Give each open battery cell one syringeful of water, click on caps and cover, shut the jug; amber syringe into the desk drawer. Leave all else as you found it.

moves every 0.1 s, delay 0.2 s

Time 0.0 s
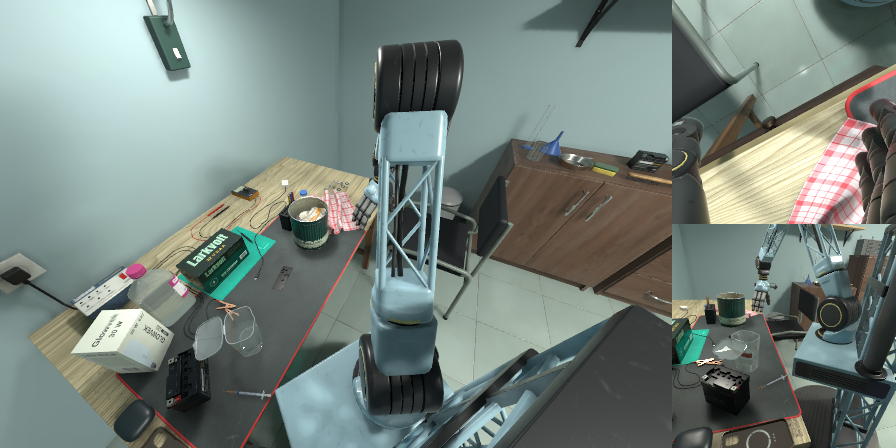C543 R543662434500600500413500451152t500408676i530590678m500590678r470590678e529521344 E471544

hold
E505500
E518501
E538502
E561503
E585504
E608505
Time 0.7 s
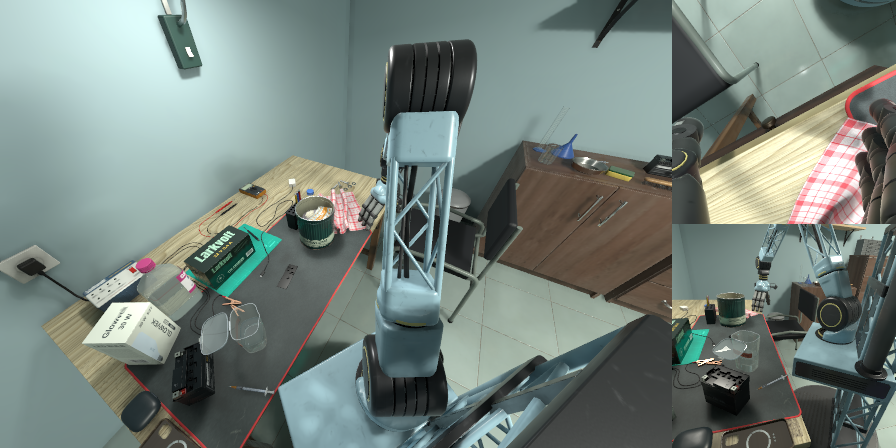C544 R560662430500600500409500459152t500408676i530590678m500590678r470590678e538521341 E476544

E630506
E649507
E664508
E677509
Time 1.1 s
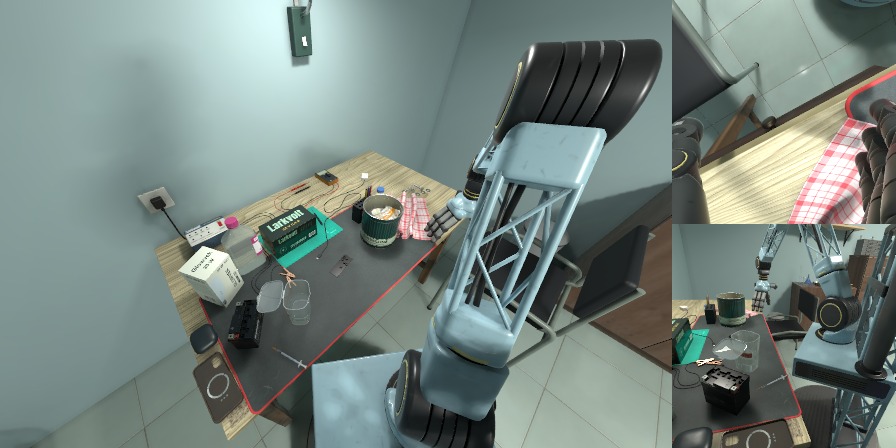C545 R641661385500600500400500502152t500408676i530590678m500590678r470590678e583520314 E501545

E686509
E692510
E694510
E692510
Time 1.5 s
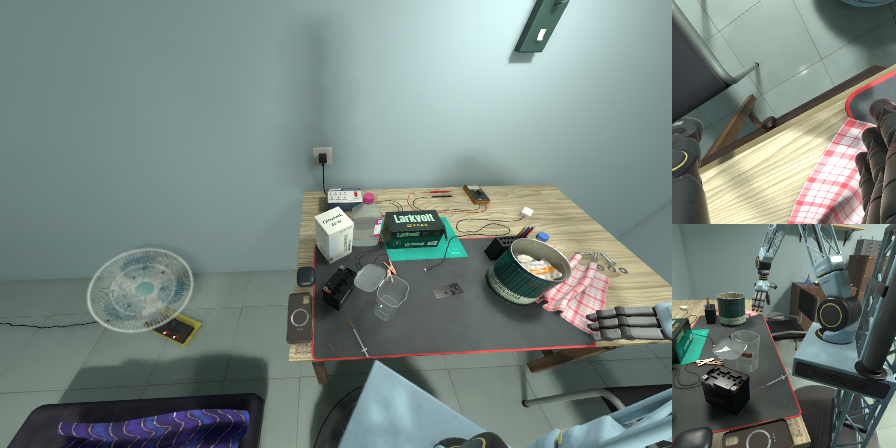C547 R709661251500600500426500568152t500408676i530590678m500590678r470590678e619520238 E543547

E687509
E678508
E666508
E651507
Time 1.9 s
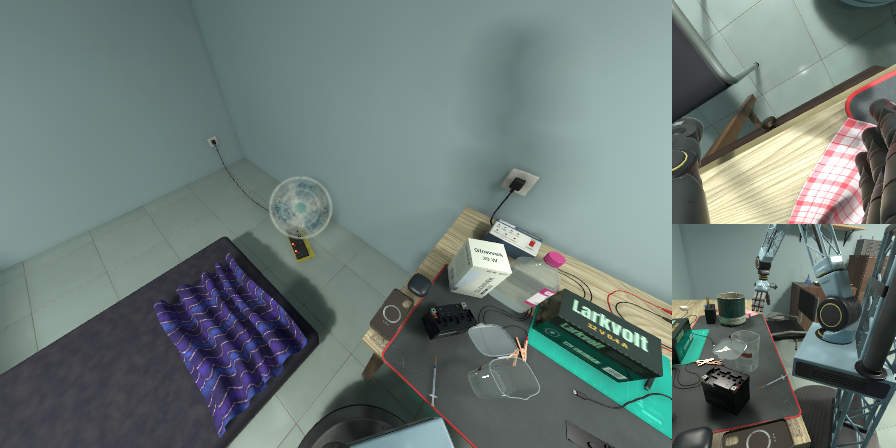C549 R662660096500600500497500600152t500408676i530590678m500590678r470590678e589519150 E588550

E632506
E611505
E588504
E564503
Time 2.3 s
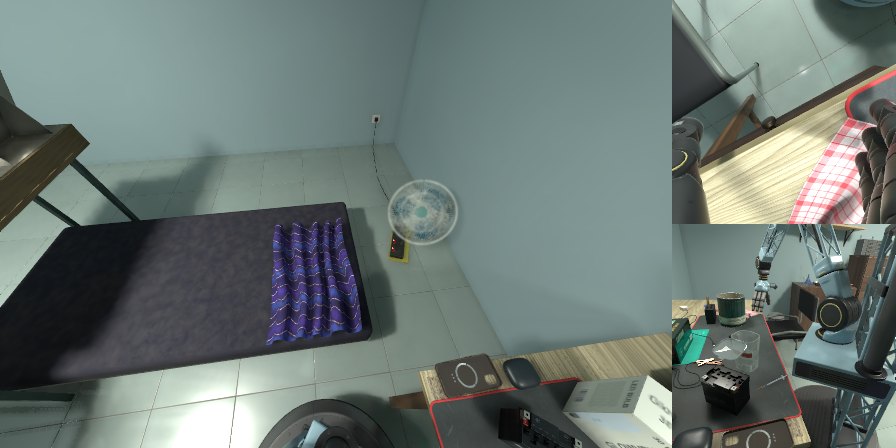C551 R554659027500600500556500583152t500408676i530590678m500590678r470590678e526518113 E624551

E538502
hold
hold
hold
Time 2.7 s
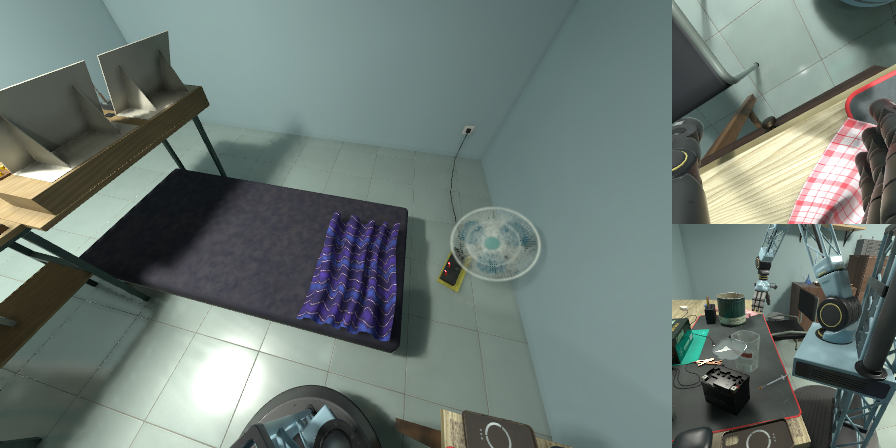C552 R498659020500600500576500565152t500408676i530590678m500590678r470590678e494518111 E639552

hold
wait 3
R500495500e500496500
R500488500e500488500
R500479500e500480501
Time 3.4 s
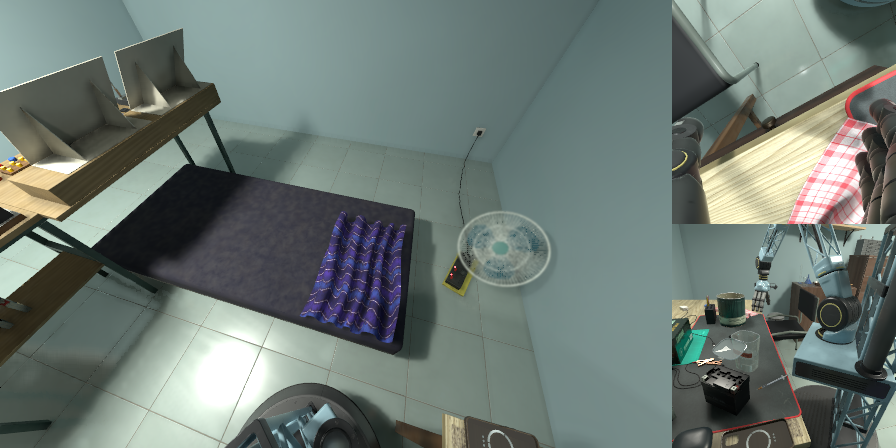C552 R495659020500600500577500564152t500408676i530590678m500590678r470590678e493518111 E640552

R500474500e500476502
R500473500e499476502
R500475500e499477501
R500482500e500479498
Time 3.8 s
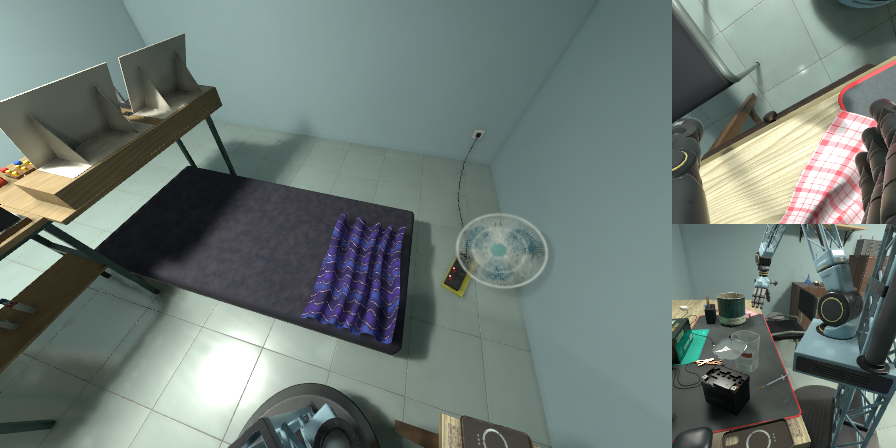C552 R495657020500600500577500564152t500408676i530590678m500590678r470590678e493516112 E640552

R500491500e501486496
hold
hold
hold
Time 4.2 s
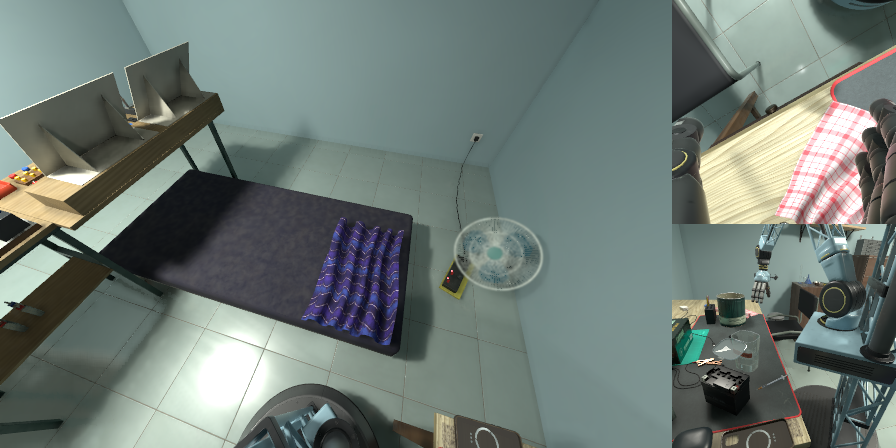C552 R495659020500600500577500564152t500408676i530590678m500590678r470590678e493518110 E640552

hold
hold
B497500502
B489500510
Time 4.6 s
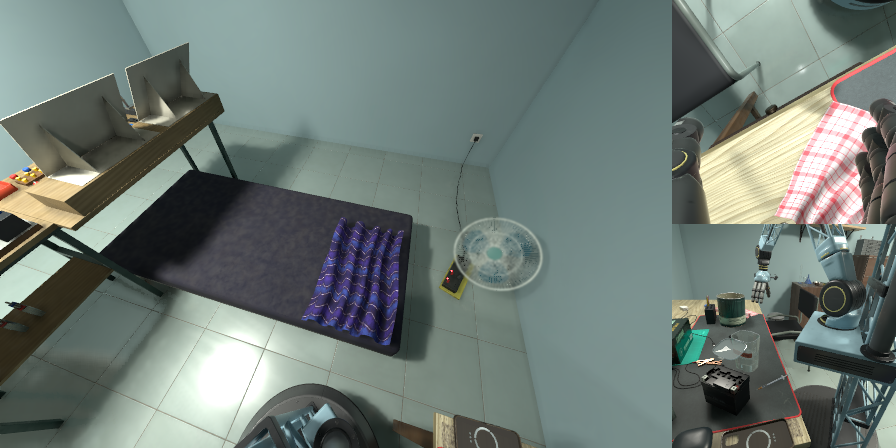C552 R495659020500600500577500564152t500408676i530590678m500590678r470590678e493518111 E640552

B476500523
R501499501 B462499537
B450498548
R501499501 B441497556
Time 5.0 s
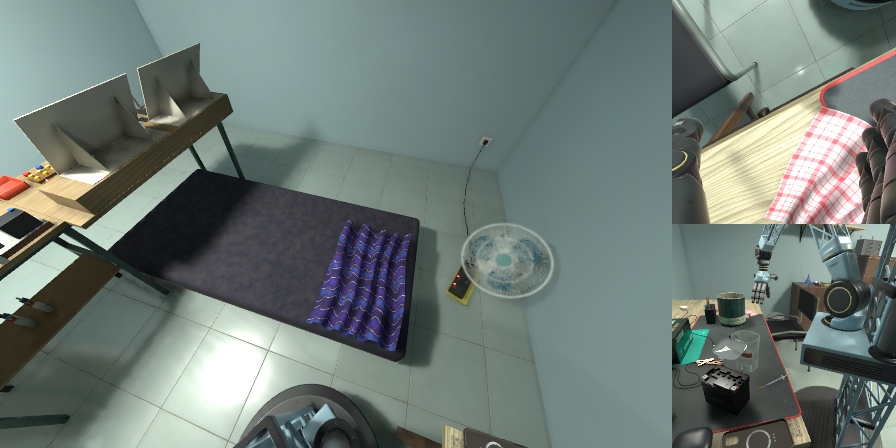C552 R495659020500600501577499564152t500408676i530590678m500590678r470590678e493518111 E640552

R500499501 B436497560
B433496561
B435496560
B439497556
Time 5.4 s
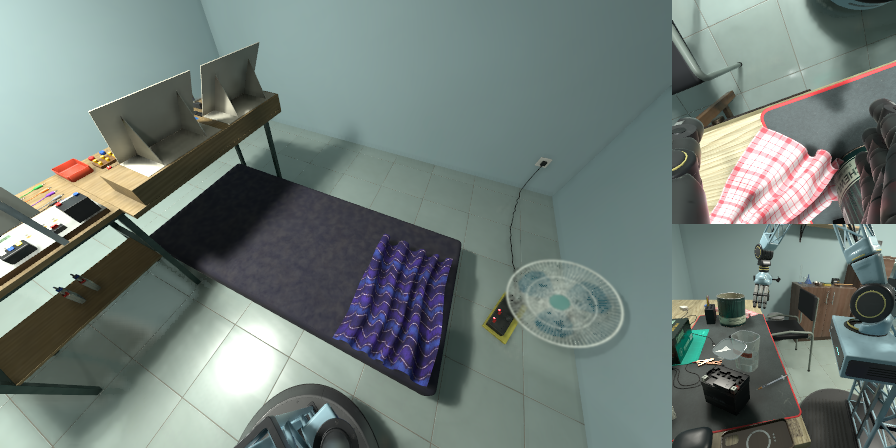C552 R495659020500600500577500564152t500408676i530590678m500590678r470590678e493518111 E640552

B448498547
B458498538
B471499527
R500501499 B485499513
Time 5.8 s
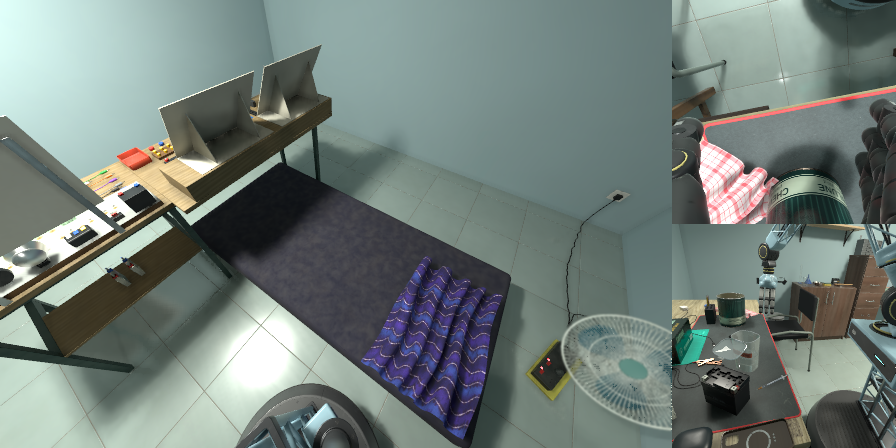C552 R495659020500600500577500564152t500408676i530590678m500590678r470590678e493518111 E640552

R497501499
R499501499
hold
hold
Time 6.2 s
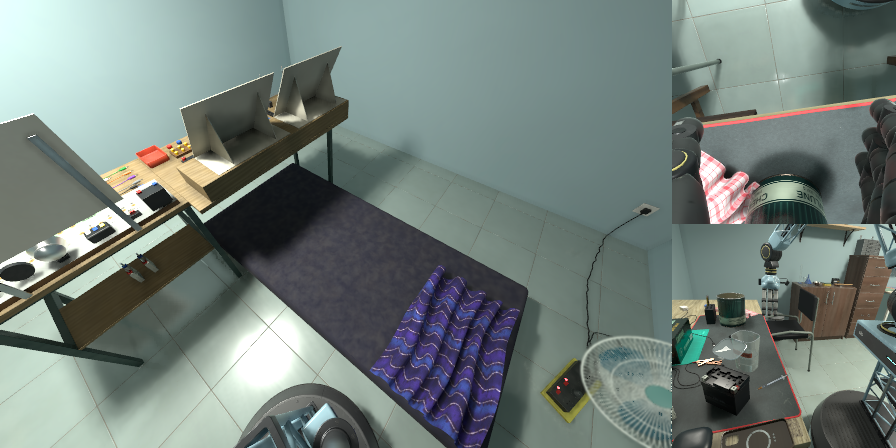C552 R495659020500600500577500564152t500408676i530590678m500590678r470590678e493518111 E640552

hold
B500500500
E493500
E476499
E452499
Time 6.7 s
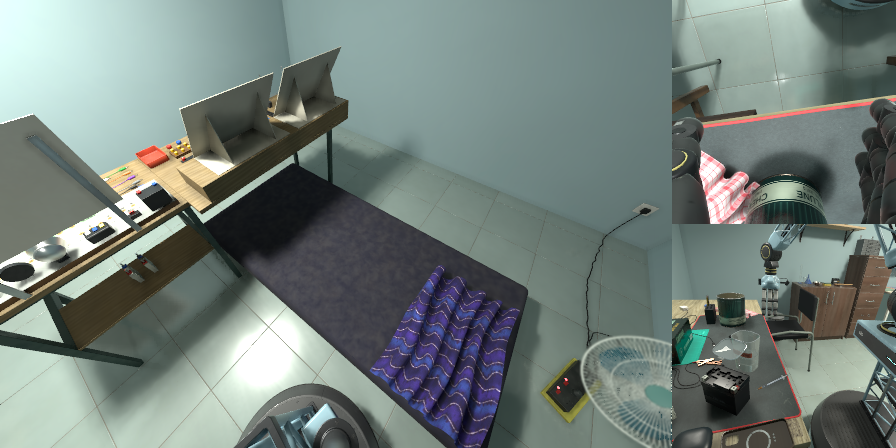C552 R495659020500600500577500564152t500408676i530590678m500590678r470590678e493518111 E640552

E424498
E398497
E374496
E353496
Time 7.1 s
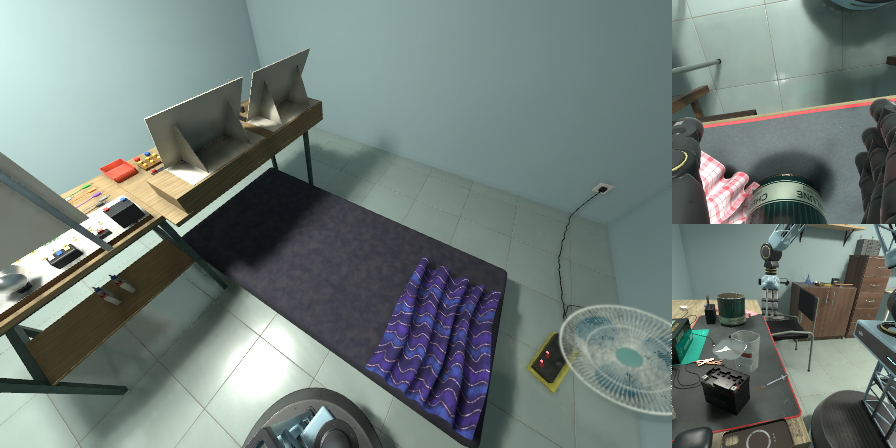C551 R537659023500600500562500578152t500408676i530590678m500590678r470590678e516518112 E629552

E336495
E324495
E316494
E313494
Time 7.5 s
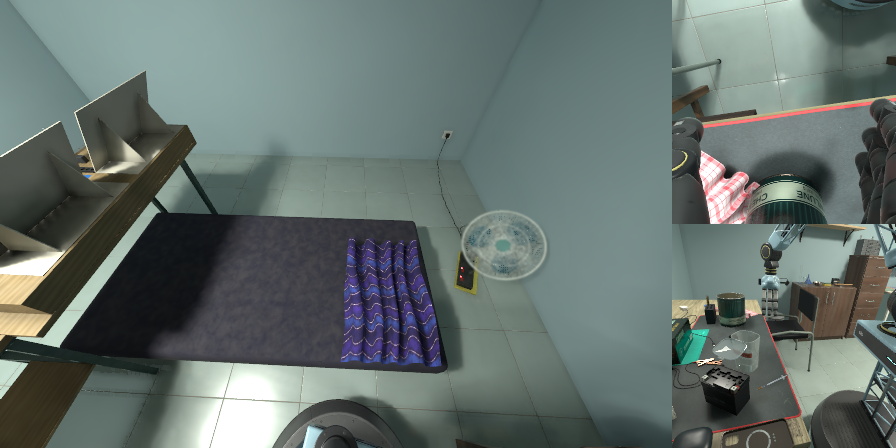C550 R647659080500600500507500600152t500408676i530590678m500590678r470590678e580518142 E594551

E315494
E323495
E335495
E351496
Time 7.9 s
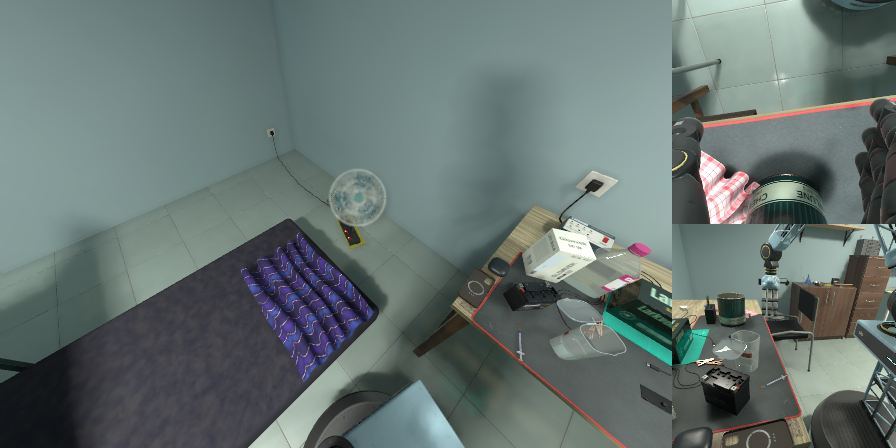C549 R710660225500600500436500577152t500408676i530590678m500590678r470590678e619519222 E550549

E371496
E395497
E422498
E451499
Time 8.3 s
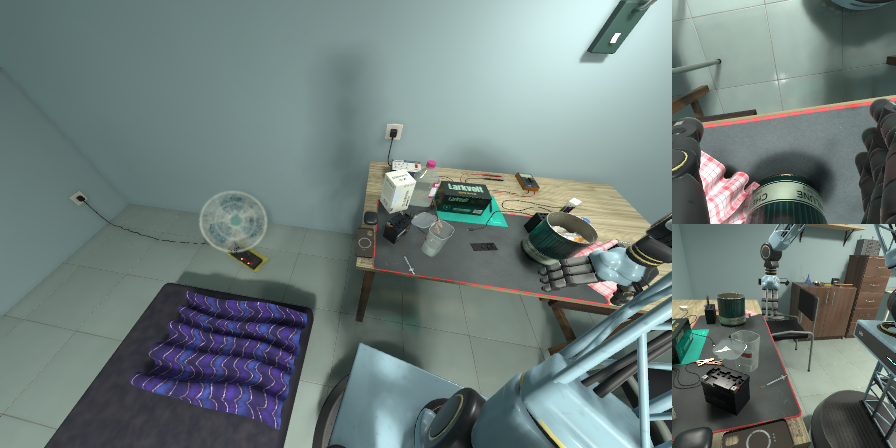C548 R674660347500600500403500526152t500408676i530590678m500590678r470590678e601519292 E515548

hold
hold
hold
hold
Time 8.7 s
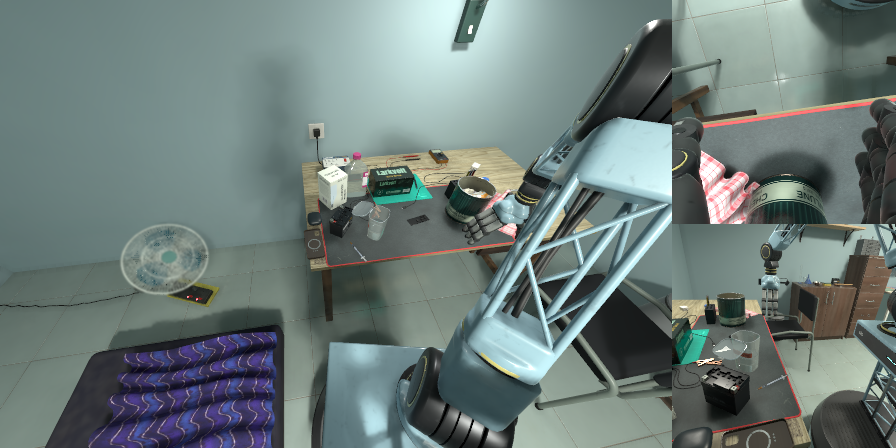C548 R645660382500600500400500504152t500408676i530590678m500590678r470590678e585519313 E502548

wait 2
R490493502500497500500
R479487504500493500500t500504500i500496500m500496500r500496500
R465483506500488500500t500507500i500493500m500493500r500493500
R455484508500485500500t500510500i500490500m500490500r500490500
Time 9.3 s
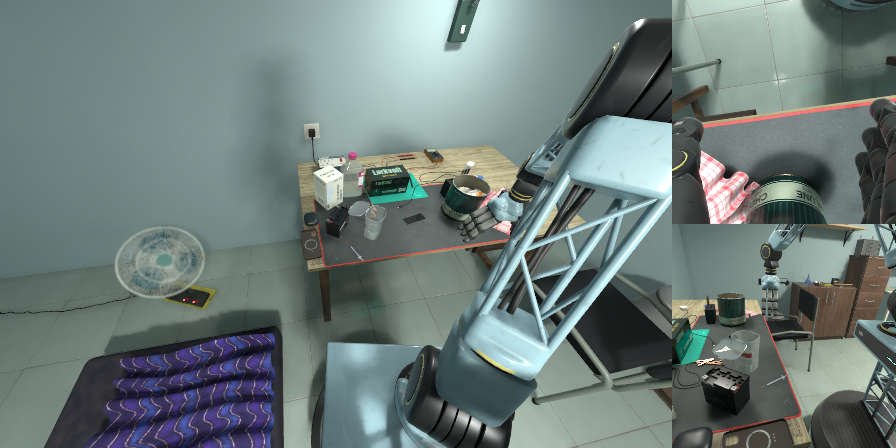C548 R641659383500600500400500501152t500408676i530590678m500590678r470590678e582518312 E502548

R445484510500482500500t500510499i500490499m500490499r500490499
R439484511500481500500t500509499i500490499m500490499r500490499
R436485512500481500500t500507500i500490500m500490500r500490500
R436487512499481500500t500506500i500495500m500495500r500495500
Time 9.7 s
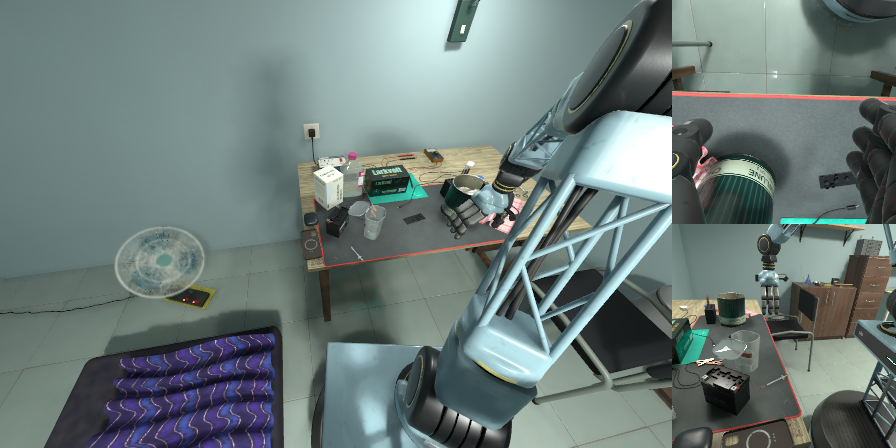C548 R622652386500600500402500479134t500420676i530577678m500577678r470577678e574513305 E502548

R436487512499481501500t500507500i500496500m500496500r500496500
R436488512500481501500t500498500i500498500m500498500r500498500
R436489512500481501500t500497499
R435490512500481501500t500500499i500499500m500499500r500499500
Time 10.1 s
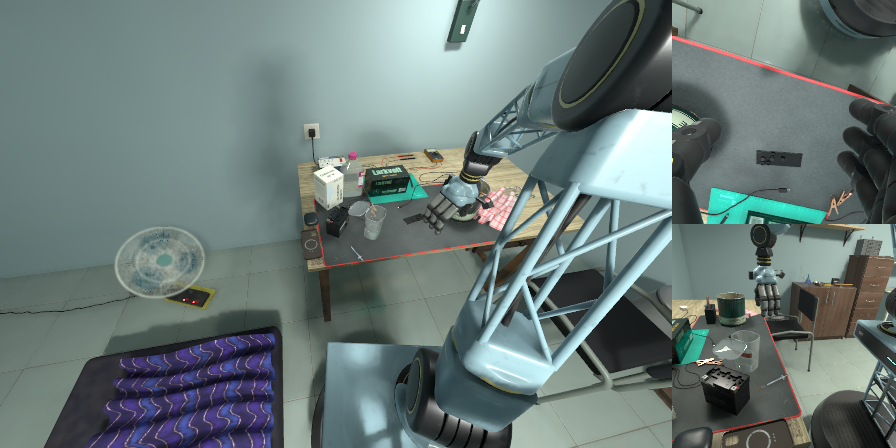C548 R596647391500600500412500453119t500427676i530569678m500569678r470569678e566510301 E502548

R436491512500481501500t500505500
R436491511500482501500i500497500m500497500r500497500
R436492511500481500500t500502500i500499500m500499500r500499500
R438494512500481500500t500502500e484502507
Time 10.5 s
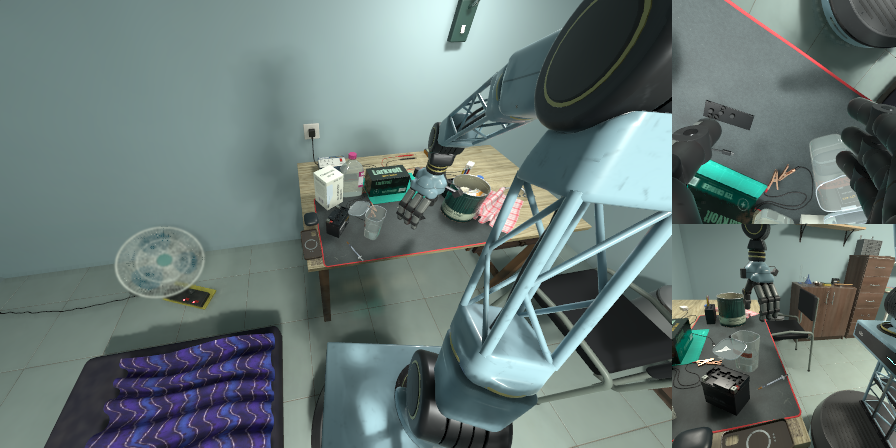C548 R570642396500600500427500431118t500427676i530568678m500568678r470568678e560509300 E502548

R445497511500483501500i500501500m500501500r500501500
R454500509500486501500
R468504506500491501500
R477505504500494501500
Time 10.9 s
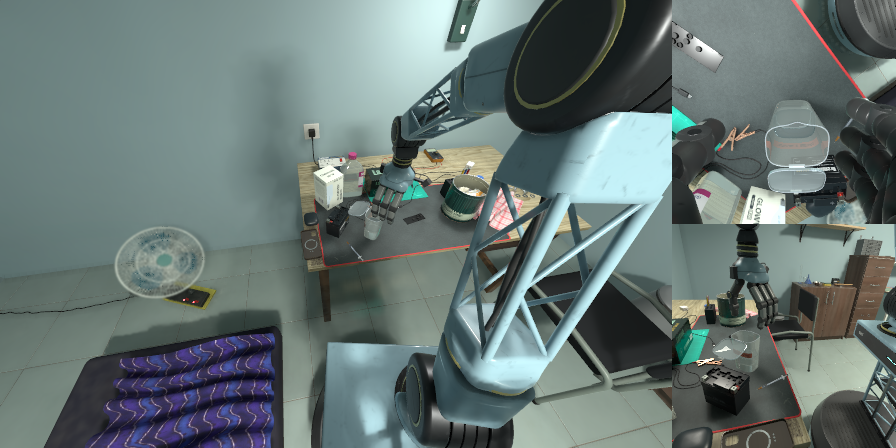C548 R546640401501600500447500416115t500430676i530568678m500568678r470568678e555510303 E502548

R489504502
hold
R500500500
hold
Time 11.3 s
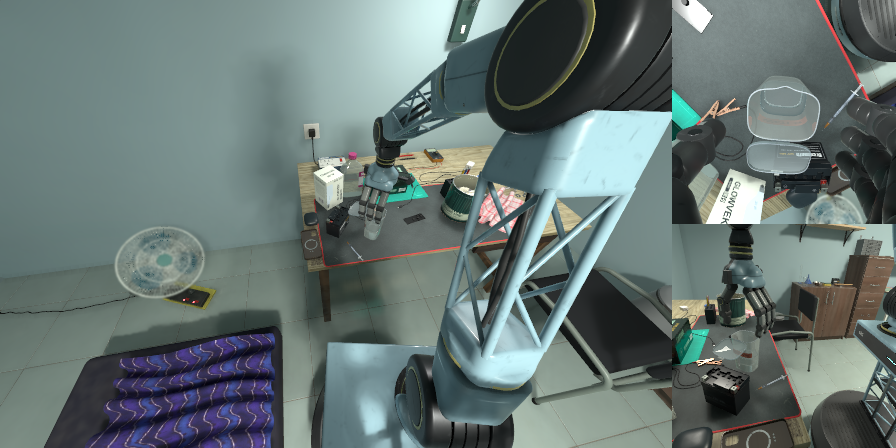C548 R538642402500600500453500412115t500430676i530568678m500568678r470568678e553511305 E502548

hold
R501510499500502500500
R503522499500504499500
R503531500500504499500
R501531501
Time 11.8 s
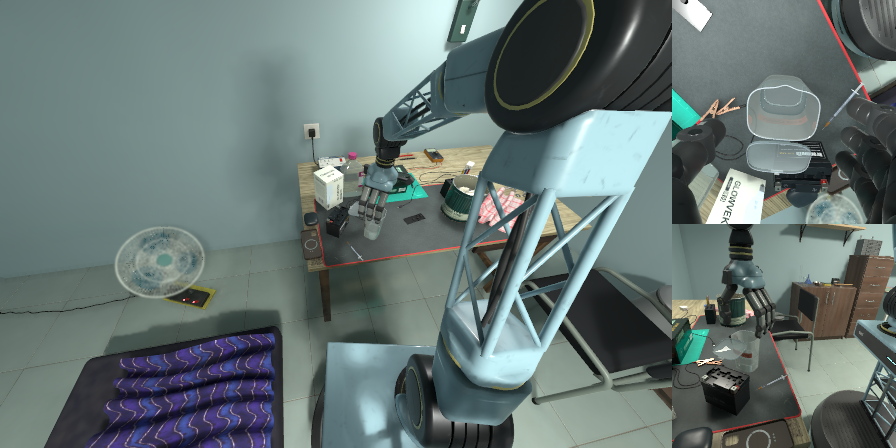C548 R538645402500600500451500413115t500430676i530568678m500568678r470568678e553511308 E502548

R500526500
R500519499
R500510499
R500503500
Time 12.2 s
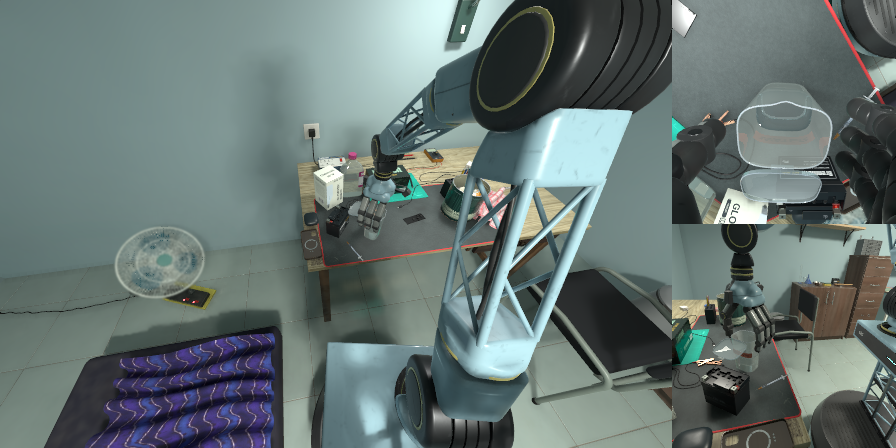C548 R539656402501600500449500414115t500430676i530568678m500568678r470568678e553514313 E502548

hold
hold
hold
Rt500504500i500496500m500496500r500496500
Rt500507500i500493500m500493500r500493500
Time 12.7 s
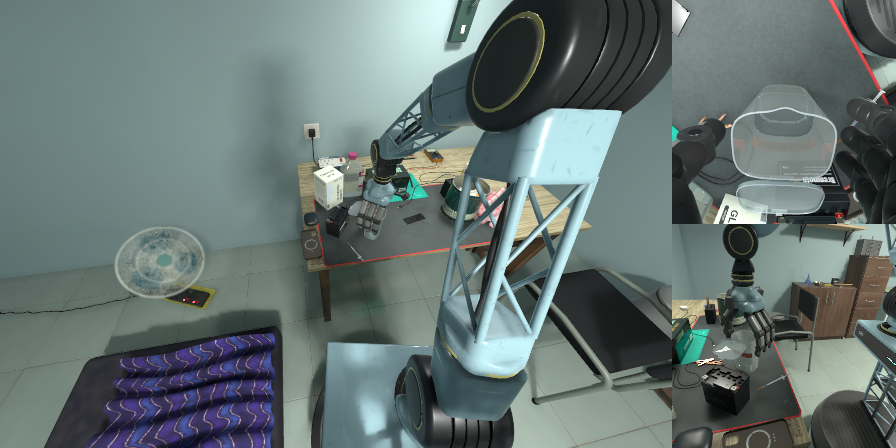C548 R539658402501600500449500414113t500430676i530567678m500567678r470567678e553515314 E502548

Rt500510500i500490500m500490500r500490500
Rt500510500i500489500m500489500r500489500
Ri500489500m500489500r500489500
Rt500506500i500489500m500489500r500489500
Rt500506500i500495500m500495500r500495500
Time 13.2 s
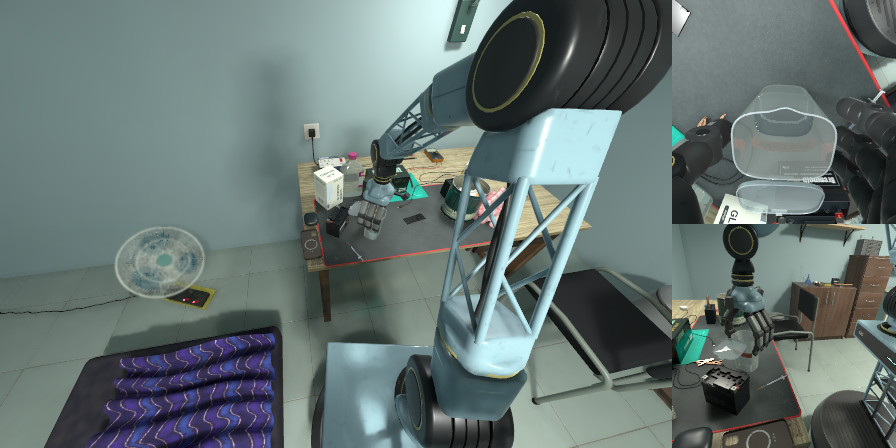C548 R539658402501600500449500414090t500441676i530554678m500554678r470554678e553515314 E502548

Rt500507500i500495500m500499500r500495500
Rt500508500m500501500
Rt500499500i500498500m500497500r500498500
Rt500501500i500497500m500494500r500497500
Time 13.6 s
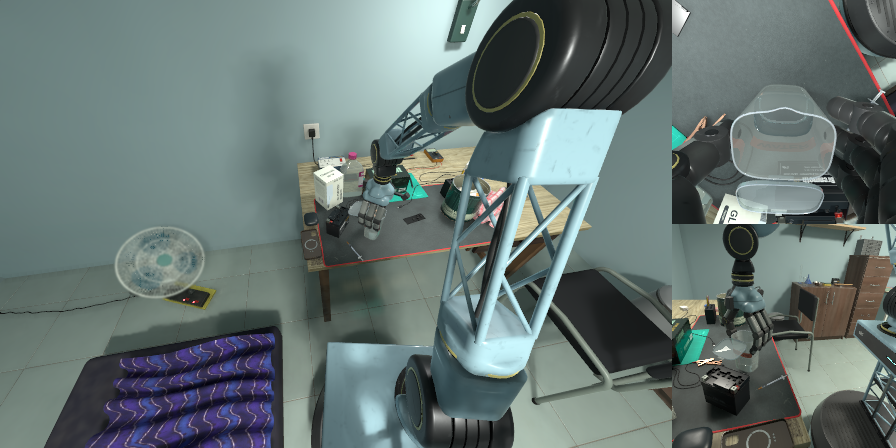C548 R539658402501600500449500414082t500446676i530547678m500551678r470547678e553515314 E502548

Rt500505500i500496500m500491500r500496500
Rt500507500i500496500m500493500r500496500
Rt500510499i500494499m500491499r500494499
Rm500490499
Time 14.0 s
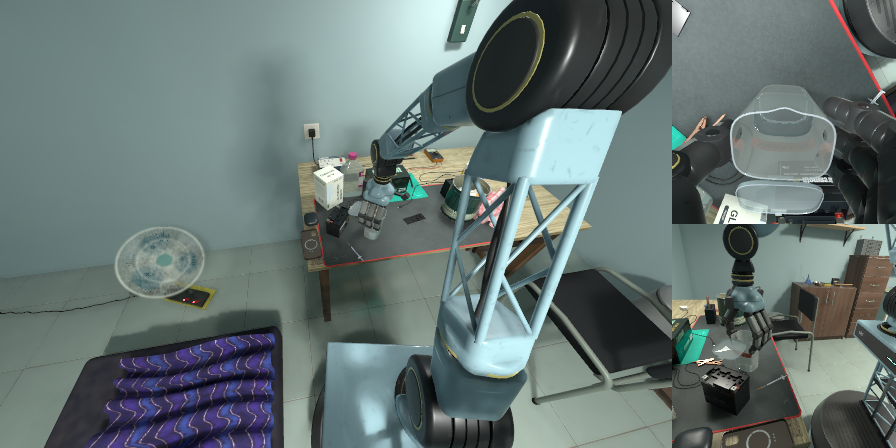C548 R539658402501600500449500414080t500446676i530544678m500550678r470544678e553515314 E502548

Rt500510499i500496500m500489499
Rr500496500
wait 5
R500492500500505500500
R499485500500510500500
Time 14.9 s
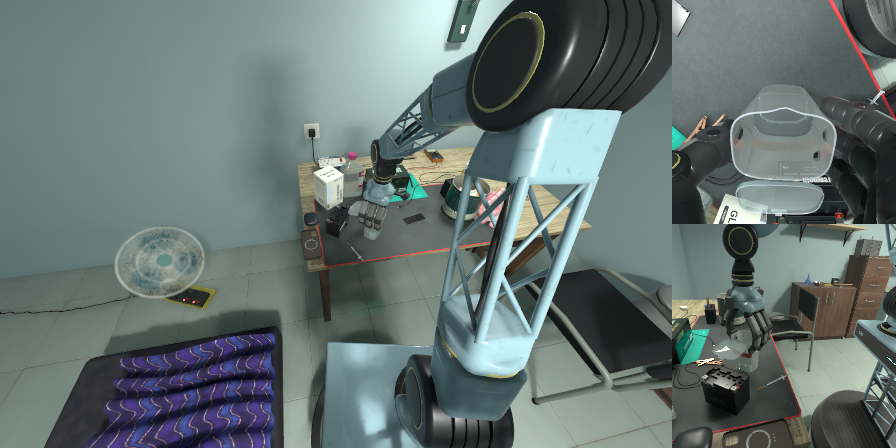C548 R539658402500600500449500414079t500447676i530542678m500550678r470543678e553515314 E502548

R497484501501519500500
R496489501501526500500
R495494501500530501500
R495495500500531501500
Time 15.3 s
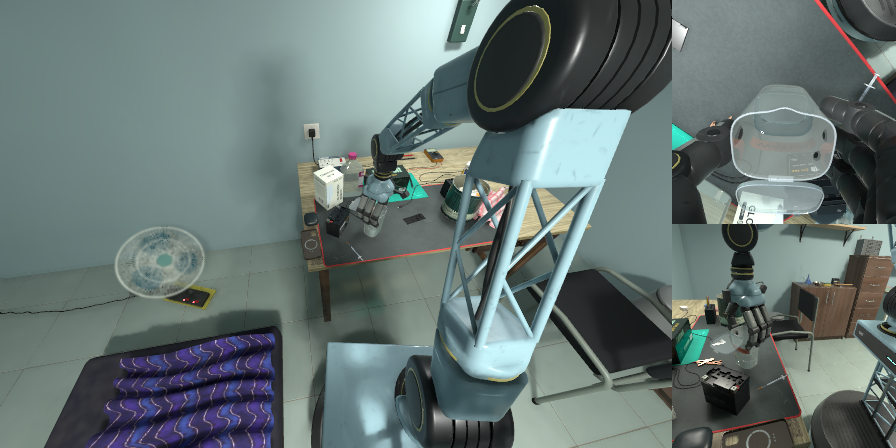C548 R538653402500600500430501429079t500447676i530542678m500550678r470543678e551513311 E502548

R495496501500531500500
R495496501500531500500
R495497501500530500500
R495498500500530500500e488500499
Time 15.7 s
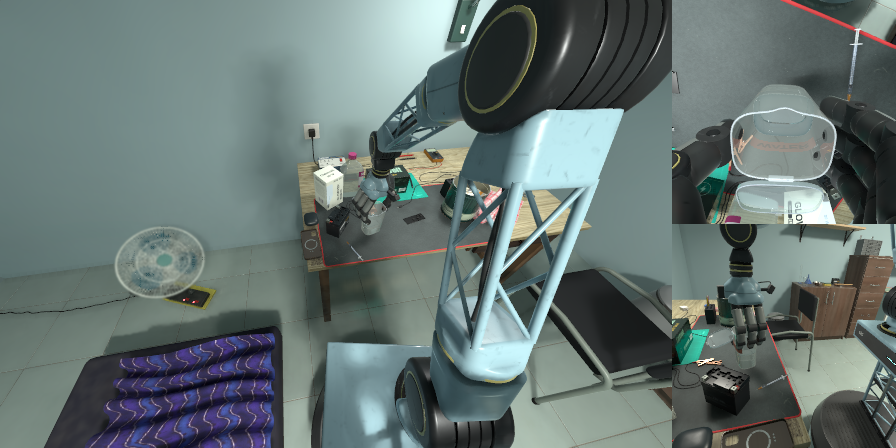C548 R536652403500600500406500466079t500447676i530542678m500550678r470543678e548513310 E502548

R495498500500531500500
R494498501500531500500
R495498501500531501500
R495499501500530501500
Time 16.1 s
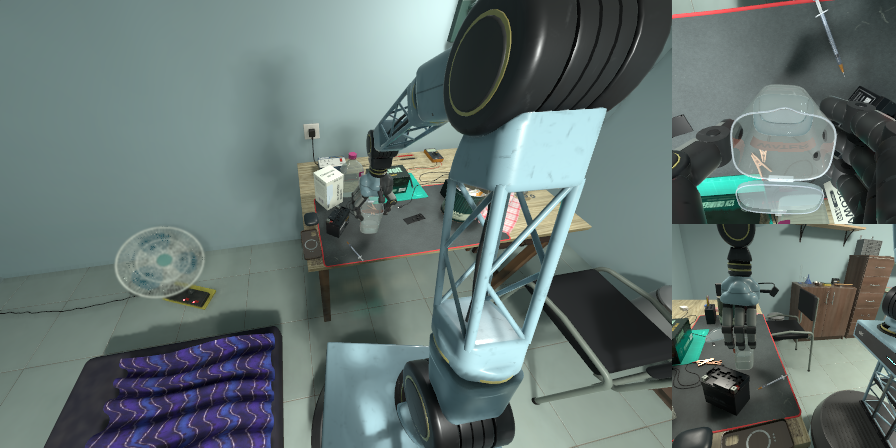C548 R534651403500600500400500509079t500447676i530542678m500550678r470543678e544513310 E502548

R495499501500531500500
R495499501500531500500
R494499500500531500500
R495499500500530500500
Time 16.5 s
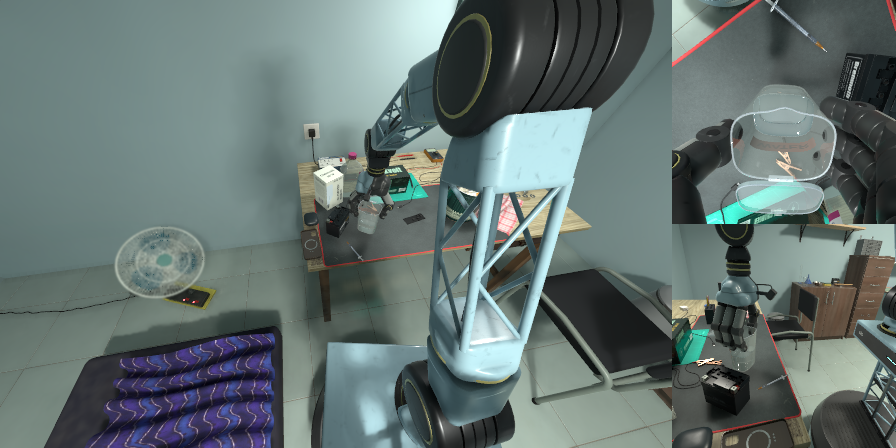C548 R531651403500600500414500551079t500447676i530542678m500550678r470543678e541513310 E502548

R494499501500530500500
R494500501500531500500
R495500501500531500500
R495500500500531500500
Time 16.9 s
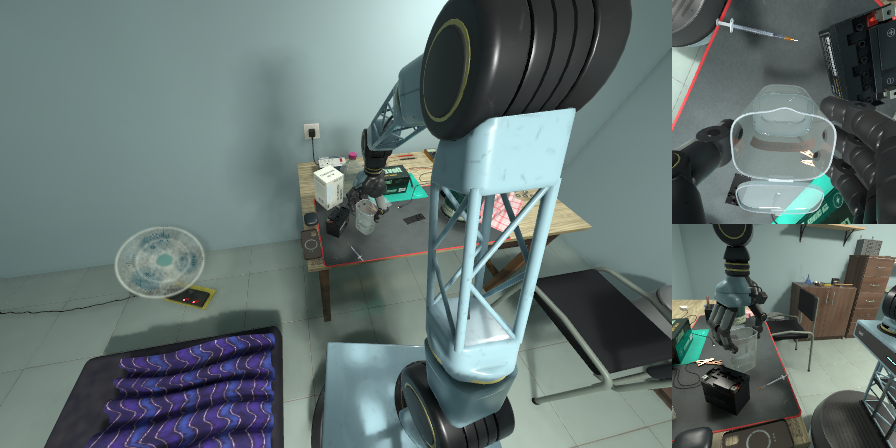C548 R529651404500600500444500583079t500447676i530542678m500550678r470543678e537514310 E502548

R495500501500531500500e487502499
R495501501500531500500
R494501501501530500500e493501500
R495502500501530500500e498500501
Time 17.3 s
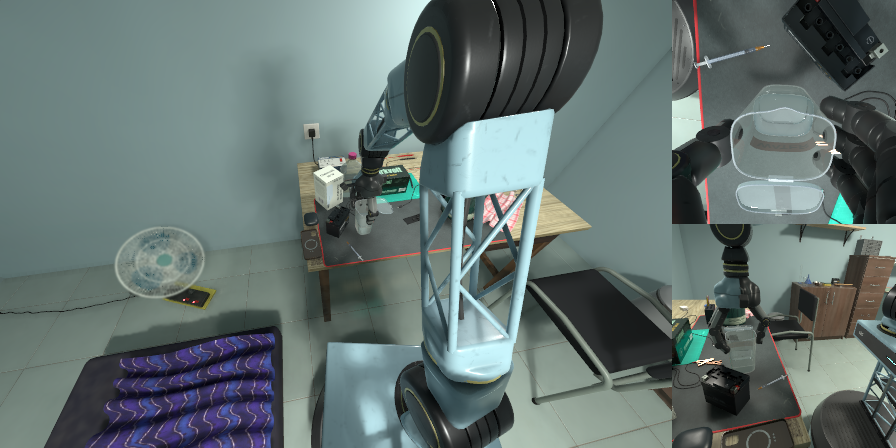C548 R527652404500600500485500599079t500447676i530542678m500550678r470543678e532514310 E502548

R496503500500529500500e497501502
R495504500500527501500e497502503
R496505501500521501500e497503503
R497505500500514500500e497502503
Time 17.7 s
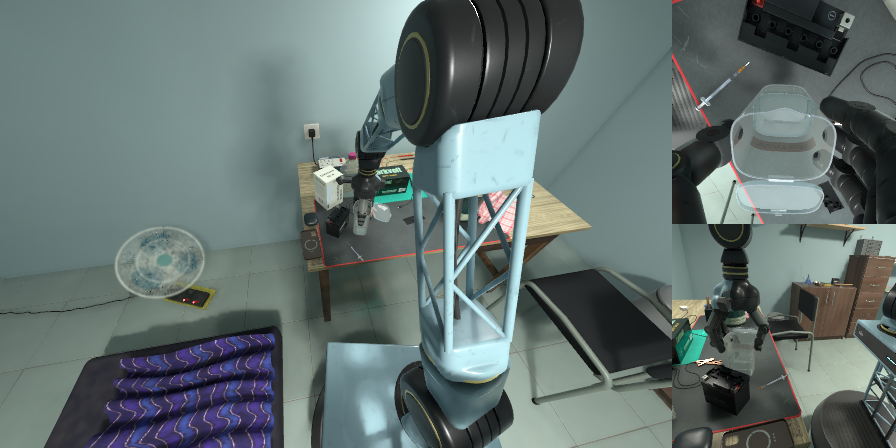C548 R525653404500600500526500597079t500447676i530542678m500550678r470543678e531515311 E502548

R498503500500507500500
R499500500
hold
hold
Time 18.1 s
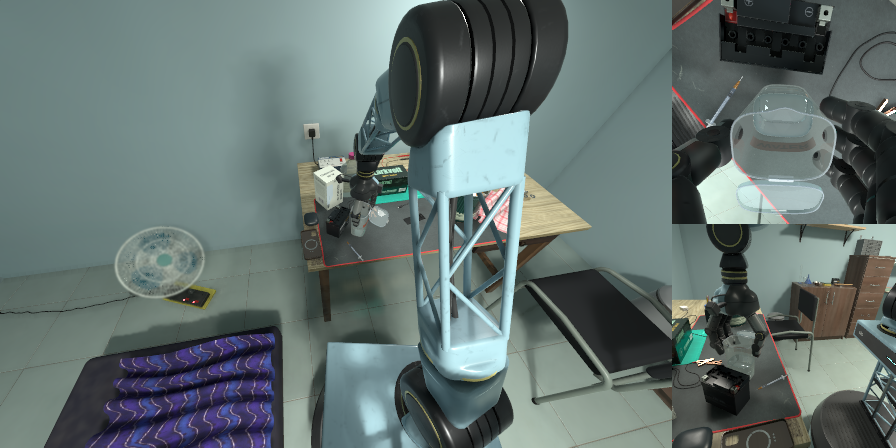C548 R524655404500600500539500592079t500447676i530542678m500549678r470543678e530516312 E502548

hold
R495501500500502499500
R490504501500505499500e497503503
R487505501500506499500e499503505
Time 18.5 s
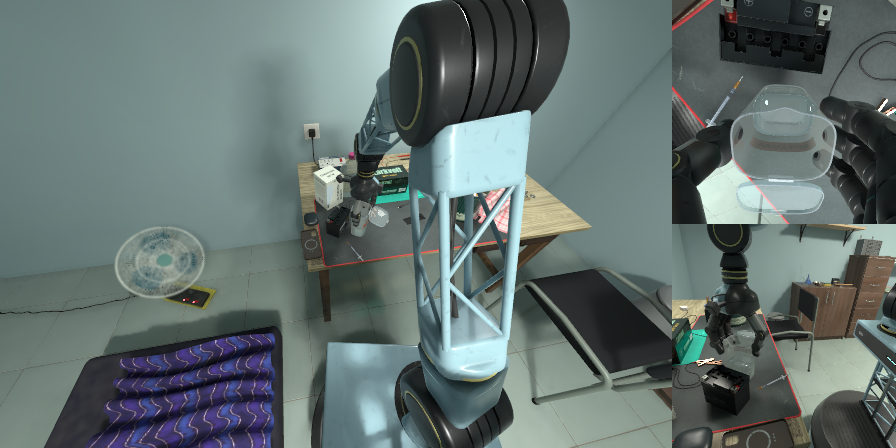C548 R523655404500600500539500592079t500447676i530542678m500550678r470543678e529516312 E502548

R490504500500505500500e501502504
R494501500
hold
R500499500
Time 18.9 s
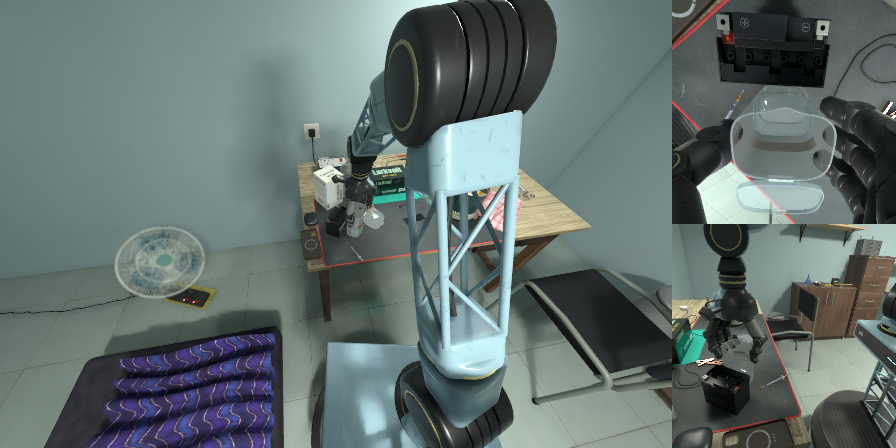C548 R519657405500600500545500589079t500447676i530542678m500549678r470543678e529517313 E502548

hold
hold
R500499500
R499499501
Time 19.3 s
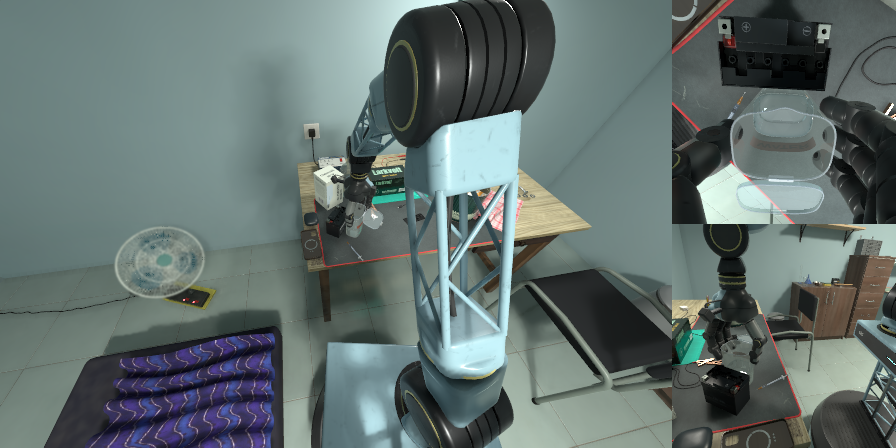C548 R519657405500600500545500589079t500447676i530542678m500549678r470543678e529517313 E502548

R497499501
R496499502
R497499502
R497499502500501500500
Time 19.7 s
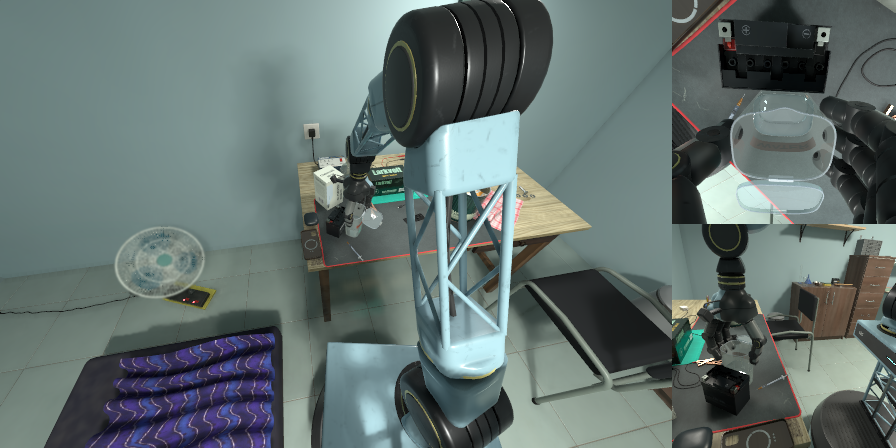C548 R518657405500600500545500589079t500447676i530542678m500549678r470543678e529517314 E502548

R497499501
R500499500500500500500
hold
hold
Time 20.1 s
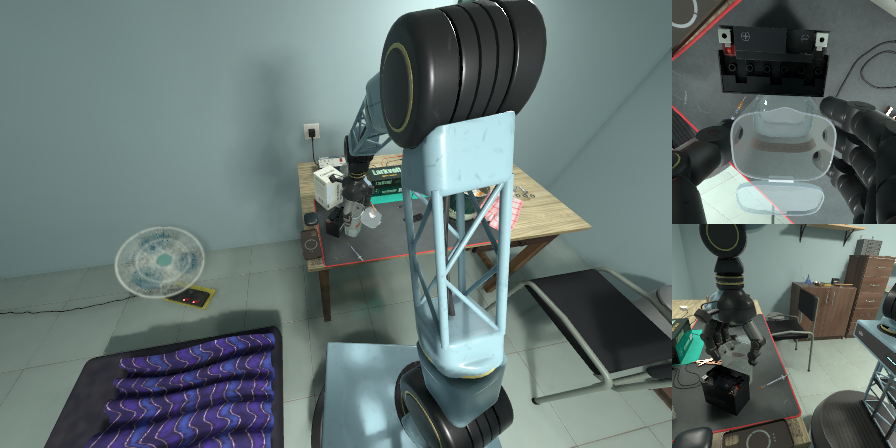C548 R517657406501600500546500589079t500447676i530542678m500550678r470543678e528517314 E502548

hold
hold
hold
hold
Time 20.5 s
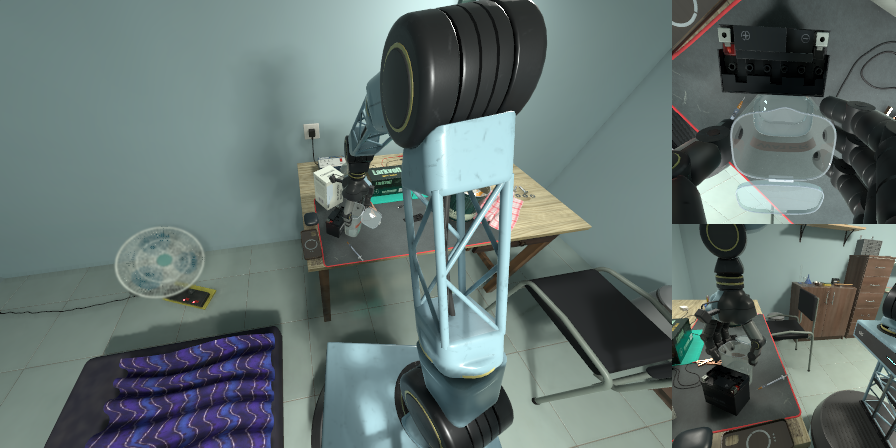C548 R518657406500600500546500589079t500447676i530542678m500549678r470543678e528517314 E502548

R500500499
R500503499
R500505500
R501505500
